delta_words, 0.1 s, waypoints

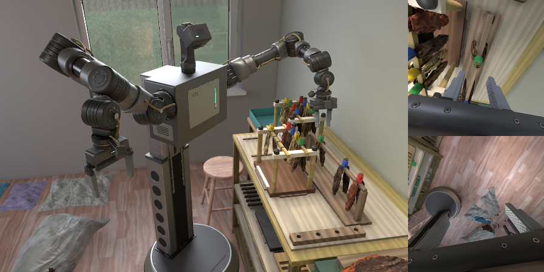R -267 526 753, 0 100 0, -61 0 -79, 110. L 529 656 1362, 3 97 -24, 99 0 14, 44. Camera 931, -1 46 89, 100 3 0

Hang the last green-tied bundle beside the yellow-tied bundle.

R left 2 down 1 near 1 tipaway 0 L right 3 down 14 near 3 tipright 1
